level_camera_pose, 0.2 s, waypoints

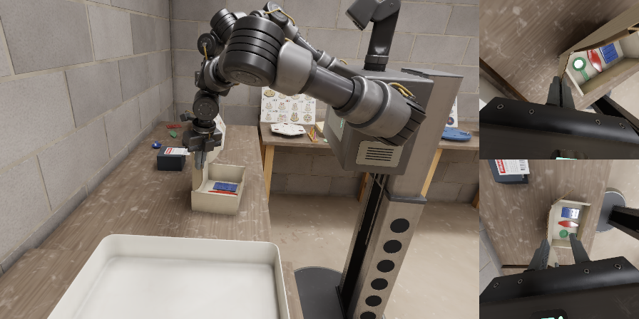R -92 242 1009, 1 100 0, 98 0 22, 40. L -108 383 804, -12 98 17, 81 0 59, 2. Base. Camera 581, 2 41 91, 100 -5 0
R477560502501600500598500522040 L473596451488598517581500559002 B500500500

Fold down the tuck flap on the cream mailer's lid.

R472560497500600500600500497040 L473596451488598517580500560000
